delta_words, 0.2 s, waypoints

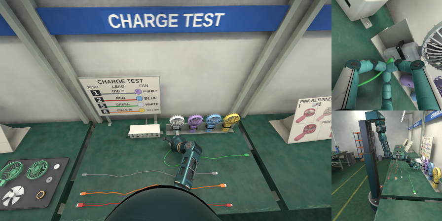R 70 764 466, -3 54 84, 84 -44 31, 0, tips 0 -9 137, 5 3 135, -9 5 137. Base. Head -3 48. Camera 795, 0 74 67, 100 0 0

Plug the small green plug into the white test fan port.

R up 7 away 2 tipaway 0 close 1t500514489i486492487m517490484 B500500500
